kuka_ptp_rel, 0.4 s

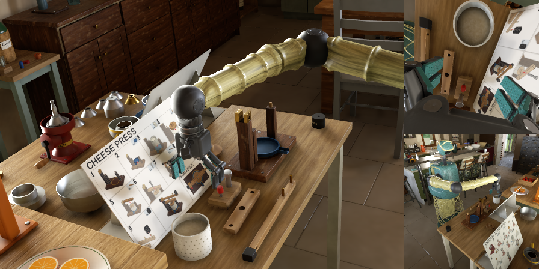R joints 99 2 89 83 99 90 -16, 692 268 914, 0 0 -100, 99 12 0, 112. Torso joints 509. Camera -75 1129 1681, 57 -67 -48, -79 -60 -11

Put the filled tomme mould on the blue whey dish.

PTP_REL {A1 -1.48, A2 -7.40, A3 -1.68, A4 -4.55, A5 -1.02, A6 -2.20, A7 2.61}
